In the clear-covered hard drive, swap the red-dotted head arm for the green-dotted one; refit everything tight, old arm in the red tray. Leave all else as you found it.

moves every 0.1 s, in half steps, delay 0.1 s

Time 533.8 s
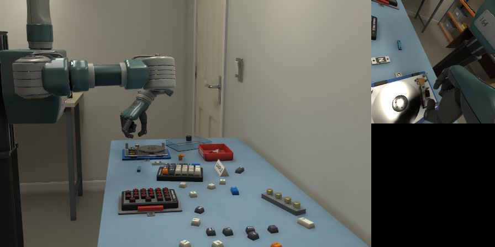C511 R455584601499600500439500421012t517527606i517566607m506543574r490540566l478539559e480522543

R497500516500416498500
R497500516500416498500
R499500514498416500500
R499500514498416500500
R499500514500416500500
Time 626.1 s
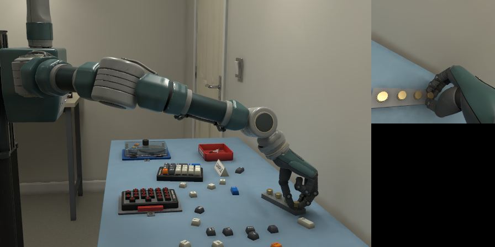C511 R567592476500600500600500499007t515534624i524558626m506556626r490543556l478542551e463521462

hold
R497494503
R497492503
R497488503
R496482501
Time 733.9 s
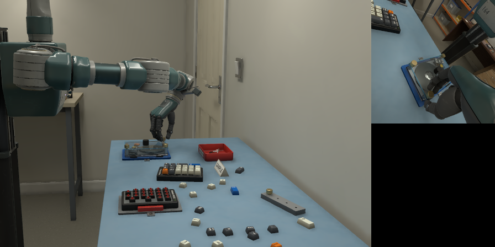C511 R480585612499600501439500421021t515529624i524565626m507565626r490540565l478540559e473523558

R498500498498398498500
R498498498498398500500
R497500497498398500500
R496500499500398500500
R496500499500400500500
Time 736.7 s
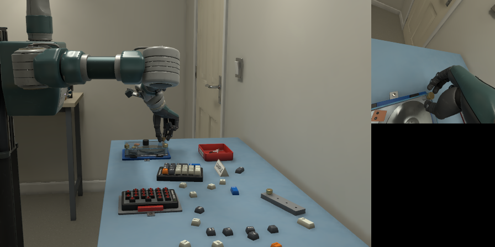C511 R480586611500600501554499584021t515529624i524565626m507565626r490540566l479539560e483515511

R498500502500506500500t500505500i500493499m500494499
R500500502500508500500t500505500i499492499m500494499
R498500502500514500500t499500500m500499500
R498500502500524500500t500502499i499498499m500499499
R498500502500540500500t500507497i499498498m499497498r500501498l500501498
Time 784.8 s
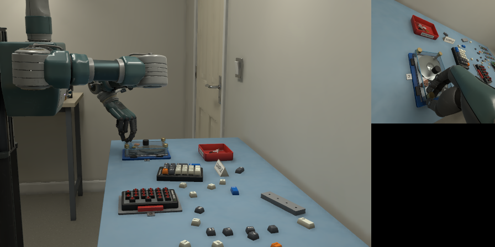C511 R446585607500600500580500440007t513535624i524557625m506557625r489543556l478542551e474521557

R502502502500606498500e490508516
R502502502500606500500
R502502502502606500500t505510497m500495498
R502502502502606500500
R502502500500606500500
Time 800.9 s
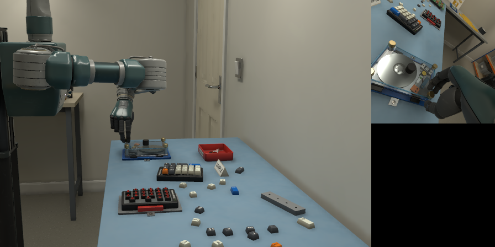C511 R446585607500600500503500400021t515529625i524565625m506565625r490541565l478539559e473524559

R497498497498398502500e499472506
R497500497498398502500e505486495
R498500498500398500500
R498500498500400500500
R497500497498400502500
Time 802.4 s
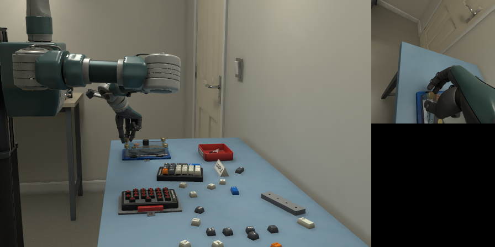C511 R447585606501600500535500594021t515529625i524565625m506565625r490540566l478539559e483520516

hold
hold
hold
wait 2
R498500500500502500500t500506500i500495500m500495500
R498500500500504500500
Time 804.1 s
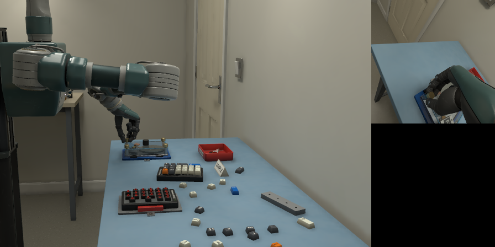C511 R446586606499600500582500557007t514535625i524557626m506558625r490540563l479539557e482528530

R499500504498604498500l501501498e471500598
R499500504498600498500r500500497l500501498e476436593
R500500502500602498500l500500498e475422581
R500500502500604498500r499500497l500500498e475446562
R502500502500606500500e478470544
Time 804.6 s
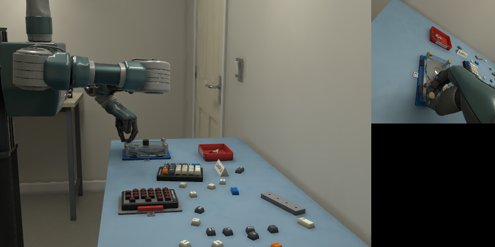C511 R446586607500600500590500457007t514535625i524557625m506558625r491540559l479540554e474522557

R502500502500606500500e483488531
R499500504500606500500t504513496i499494498r500501499l500501499e490504516
R499500504502606500500
R500500502502606500500
R500500502502606500500m499493497r500501499l500501499
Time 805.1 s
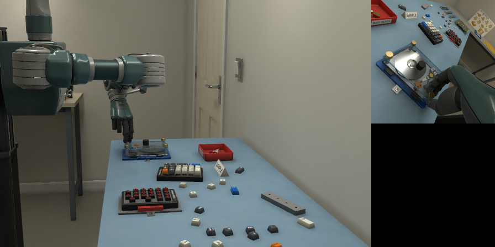C511 R446586607501600499525499403007t514536624i524558626m506559626r490541557l479541552e472522561

R500500502502606500500
R500500502502606498500
R500500502502604498500r500502499
R498500500502604500500
R498500500504606501500
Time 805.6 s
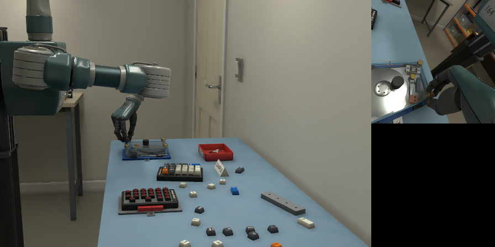C511 R447586607501600499427500432007t515536624i524558626m506558625r490542556l478542551e477530546

R498502500502606498500
R496502499502604498500
R496500501502602500500
R496500501502596500500
R496500501502584500500
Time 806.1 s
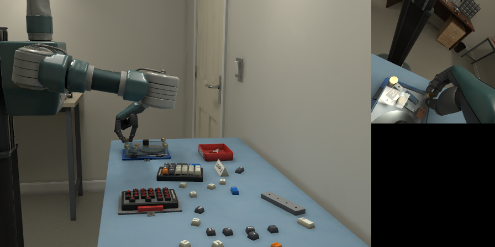C511 R447586607500600499402501522007t515536625i524558626m506556625r490543556l478542551e482532523

R496500501502562500500t502512496i498492497m500496498
R496500501502542500500
R495500503500522500500
hold
hold
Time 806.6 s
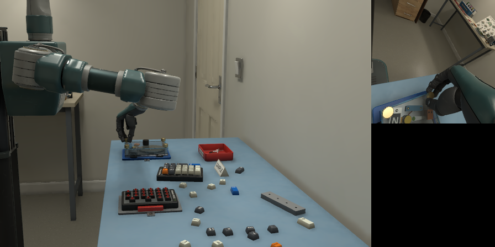C511 R447586606500600500420500561007t514535625i524557625m506557625r490543556l478542551e482531514

R498500502500500500500
hold
hold
hold
R498500502
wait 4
R498500502500498500500t502506498i499496499m500498499
R495498503500494500500t500499500i500499500m500499500
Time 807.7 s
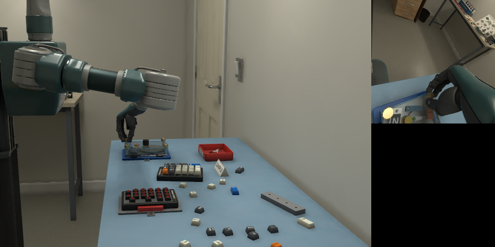C511 R447586606500600500421500561007t514535624i524557625m506557625r490543556l478542551e482531514

R495498503500490500500i500501500m500501500
R497498503500484500500t500499500i500502500m500502500
R498498502500464500500t500499500i500503500m500503500
R498498502500442500500t500498500i500503500m500503500
R499500504498420500500t500495499i500505500m500506500r500499504l500499501
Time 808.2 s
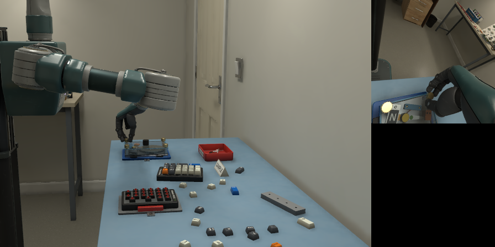C511 R447585606500600500412500547012t514532625i524559626m505559625r490543556l478542551e482531518

R499500504498404500500l501498505
R499500504498398500500t501498500r500498507l500499504
R500498502498398500500m501502500l500499503
R498498502498398500500r499500503l500500502
R498500502498396500500r500500502
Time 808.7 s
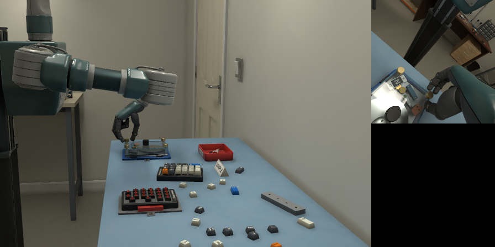C511 R447585607500600500407500464021t515528624i524564626m506564625r490541562l478540555e479531540

R498500502498396500500r500500502l500500502
R500500500498398500500r500499503
R498500500498398500500r500500502l500500502
R498500498500398500500r500499501
R498498500500398500500
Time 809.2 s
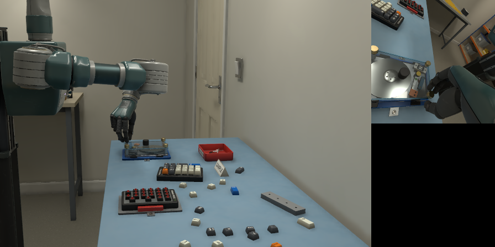C511 R446585607500600499476499403021t515528625i524564626m506565625r490540566l478540558e473525557

R498498498500398500500l501500501
R497500497498398500500
R497500497498398500500
R497500497498398502500
R498502498500402502500l500499500
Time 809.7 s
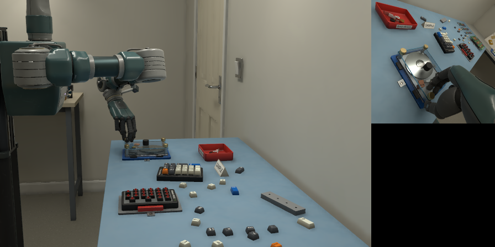C511 R446585607500600500566499425021t515528625i524564626m506565625r490540566l479540559e472516561

R498502498500418500500
R498500498500440500500
R496500499500468500500
hold
hold
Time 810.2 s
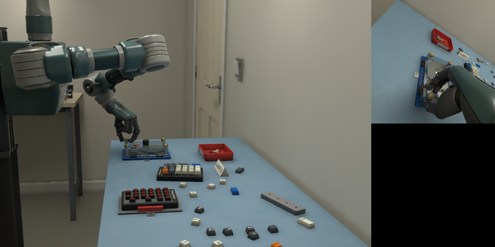C511 R446586607500600500598500481021t515528625i524564626m506565625r490540566l479539559e474508556

hold
hold
hold
R498500498
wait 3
Rt500506500i499494500m500496501e503508497
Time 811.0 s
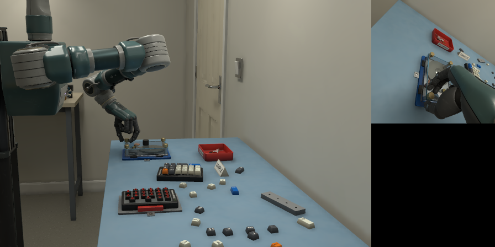C511 R446586607500600500598500481021t515528625i524564626m506565625r490540566l479539559e474508556

R498498500500502500500e503518497
R498498500500504500500t500506500i500494500m500495500e503524497
R498500500500506500500t500506500i500494500m500494500e505528495
R498500500500510500500t500501499i500493499m500494499e502526498
R498500500500514500500i500498499m500494499e504534501
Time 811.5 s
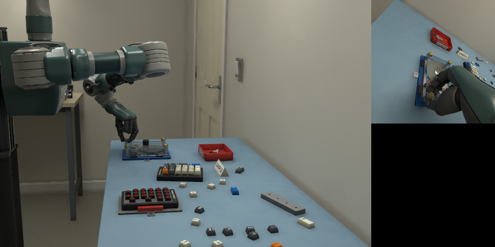C511 R446585607500600500597500477010t515534625i524558626m507559626r490540566l479539559e475512555

R496502501500524500500t501509497i499496498m500498498e500556500
R496500501500538500500t501516496i498494498m499496498r500500498l500501498
R496500501500552498500t502520494i498491497m499494496r500500497l501500497e490514520
R498500502500564498500t502518494m499493496l501501497e486486528
R500500500500570500500m500492496r500500497l501501497e490486520
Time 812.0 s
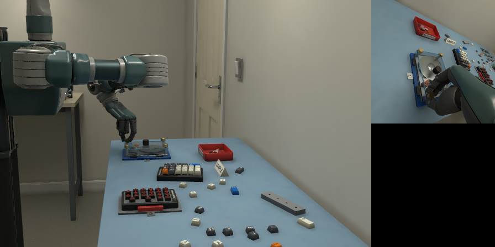C511 R446586607501600500580499440007t514536624i524557626m506559625r490540563l479539557e473520559

R500500500500572500500r500500497e493494513
R498500500500572498500l500500498
R498500500500572498500r500500497l500500498e497514503
R498500500502570500500
R498500500502570500500t503516495r500501497l500501498
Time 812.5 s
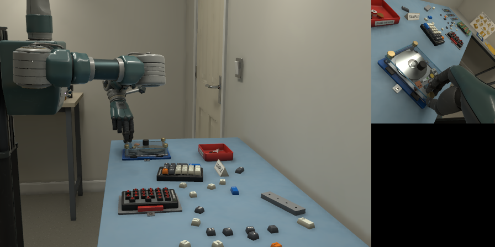C511 R446586607501600499531499405006t514536624i525556626m507559625r490540560l479540554e472521561

R498500500502570500500
R498500500502570498500
R498500500500572498500r499501499l500501499
R498500502500572500500
R498500502502570500500
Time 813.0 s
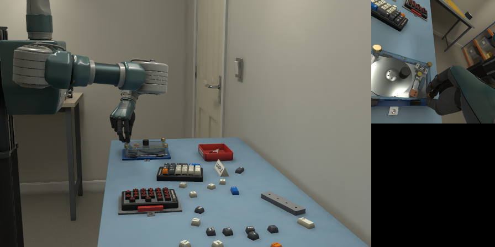C511 R447586607500600499459499409006t515536624i525557626m507559625r490541557l478542552e474527555

R498500500502566500500t503516494i497490496r500501499l500500499
R496500499502552500500
R496500501500534498500
R496500501500524498500r500502499
R496500501500522500500
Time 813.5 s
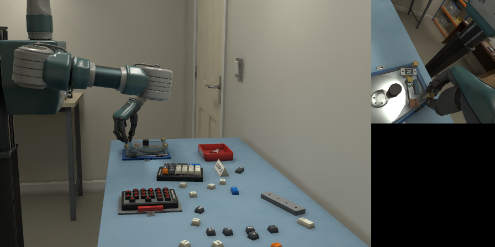C511 R447586607501600499426500433006t515536624i524557626m507558625r490542556l478542551e477529548

R498500502502522500500
R498500502502526500500
R496500501502542500500
R496500501500556500500
R496500501500550498500
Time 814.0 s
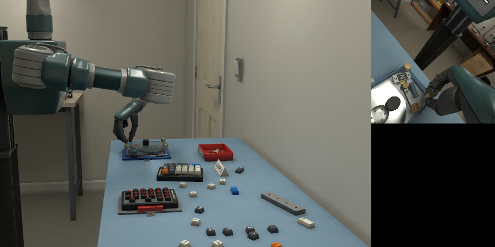C511 R447586607500600499409500459007t515535624i524556626m507558625r490543556l478542551e479531542

R496500501502534498500
R498500502502524500500
R497500503500522500500
R495500503500522500500
R496500501502526500500
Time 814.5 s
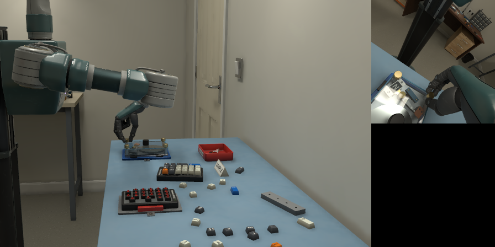C511 R447586606500600499401500488007t515535625i524556626m507558625r490543556l478542551e480532534

R496500501502542498500
R496500501500560498500
R496500501500570500500
R496500501502570500500
R496500501502558498500
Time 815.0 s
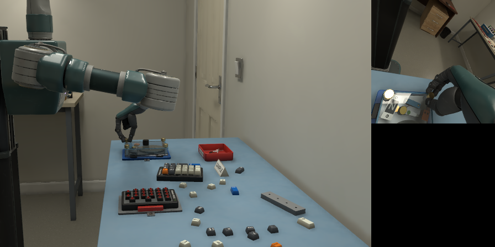C511 R447586606500600499407500537007t515535625i524556625m507558625r490543556l478542551e482532522

R496500501500542498500
R496500501500524500500
Rt504518494i498492497
hold
hold
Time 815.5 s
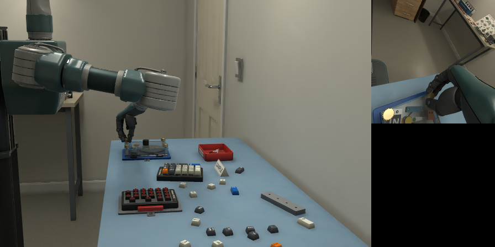C511 R447586606500600500421500561007t514535625i524556625m507558625r490543556l478542551e482531514

R498500502500496500500t502509498i499496499m500497499
R498498502500494500500t499500500i500499500m500499500
R496498501500490498500t500499500i500501500m500501500
R498498502500482498500t500499500i500502500m500502500
R500498502500462500500t500499499m500503499
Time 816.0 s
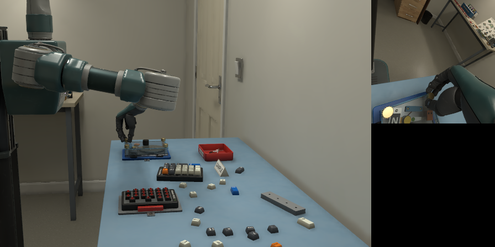C511 R447585606500600500416500555011t514532625i524557626m507559625r490543556l478542551e482531515

R499500504498440500500t500498500i500503500m500503500
R499500504498420500500t500495500i500507500m500506500r500498504l500499503
R497500503498406500500t500496500m500504501r500499503
R498500502498398500500t501498500r500498507l501498506
R498500502498396500500r500500504l501499503
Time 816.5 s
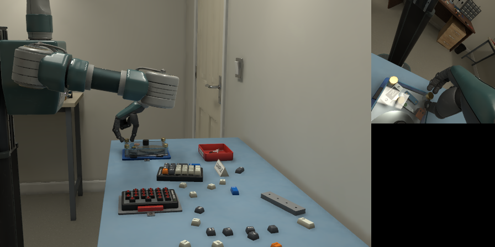C511 R447585607500600500402500482021t514528625i524565626m507565626r490542560l478540554e480531535

R498500502498398500500r500500504
R498500502498398500500r500500502l500500502
R500500502498398500500r500500502
R500500500498398500500r500500502
R498498500498398500500r500500502l500500502
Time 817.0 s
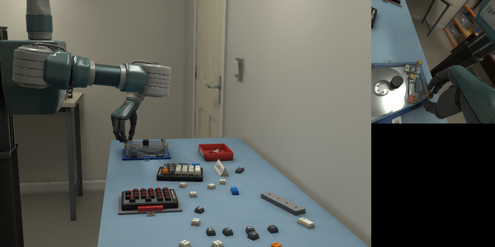C511 R446585607500600500449500414021t515528625i524565626m507565626r490541564l478540558e476528552

R497498497500396500500r500499501
R498500500500398500500r500499501
R498500498498398500500
R498500498498398500500e496476507
R497500497500398502500e504490491
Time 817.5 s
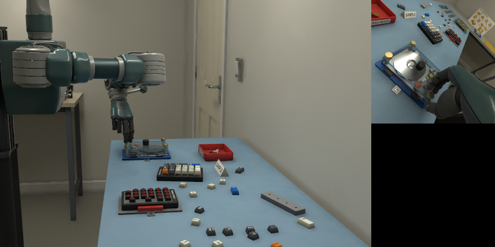C511 R446585607500600500550500414021t515528625i524565626m507565626r490541566l478540559e472519561

R497500497498398502500
R498500498498402500500
R498502498500418500500
R497502497500440502500
R498500500500468500500
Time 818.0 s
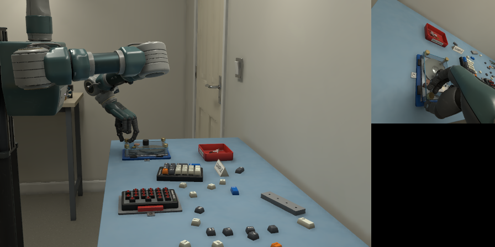C511 R446586607500600500596499472021t515528625i524565626m507565626r490541566l478540559e474512557

R498500500500490500500
hold
hold
R498500500500502500500t500504500i499496500m500496500e503510497
Rt500507500i499493500m500494500e503518497
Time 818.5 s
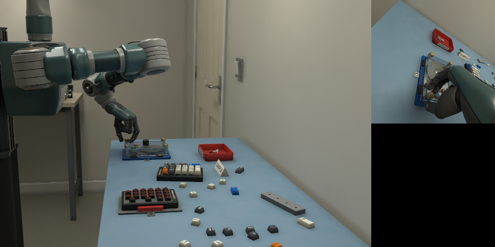C511 R446586606500600499598500481020t515529625i524565626m507564626r490541566l478540559e475511555

R498500500500504500500m500494500e503522497
R498500500500506500500t500506499i500493499m500494499e503524497
R498502502500510500500t500501499i500498499m500494499e503530497
R498502502500516498500t500504499i500497499m500497499e500534502
R496500501500526500500t501511497i499495499m499496498r500500498l501500499e497546503
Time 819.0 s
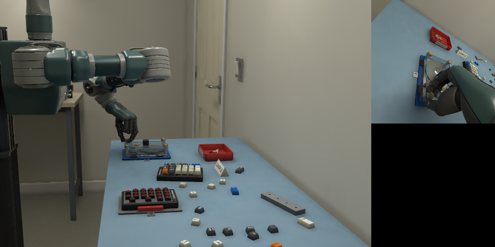C511 R446586606500600499597500475010t515533625i524558626m507558626r490541566l478540559e475516554

R496500501500538500500t502517495i499492498m499494497r500500497l501500497e494530511
R498502502500552500500t503518494i498492497m499492496e489496522
R498502502500564498500i498491496m500492496r500500497e489482524
R498500500500570498500r500500497l501500498e490490520
R500500500500572498500i498491497l501501498e490494518
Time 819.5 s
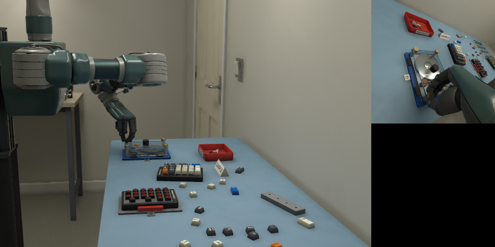C511 R446586607501600499571499430006t514536624i524558625m507557625r490540562l479540556e472520560

R500500502502572500500r500500497l500501498
R500500502502572500500t505516494l500500498e497510503
R500500500502572500500r500501497l500500498
R498500502500572500500
R498500502500570500500t506516495l500501498
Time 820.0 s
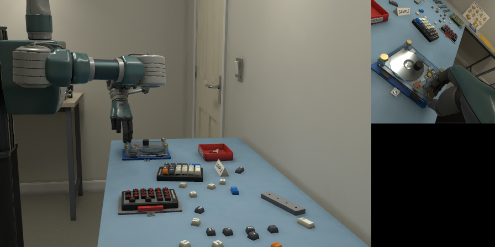C511 R446586607500600499518499402006t513536624i524557626m507558625r490541558l479540553e472521561

R498500500502568498500i498491497m499491496r499501498
R498500500500482500500
hold
Rt508517494r500501499l500501499
hold
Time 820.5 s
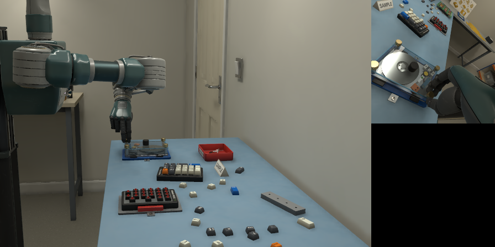C511 R446586607500600499507499400006t514536624i524558626m506558625r490542556l478542551e472523560

hold
R500500500502506500500
R500500500502514500500
R500500500502522500500
R500500500502530500500
R500500500502534500500
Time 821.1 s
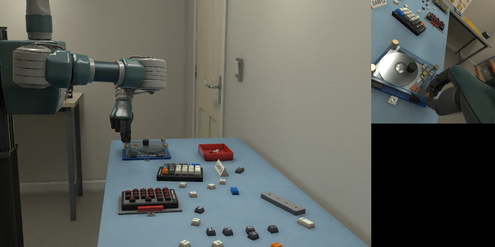C511 R446586607500600500495500400006t514536624i524557626m506558625r490543556l478542551e473524558

R500500500500534498500
R498500500500526500500t508516494i497490496
R498500500500516500500
R498500500500498500500
hold
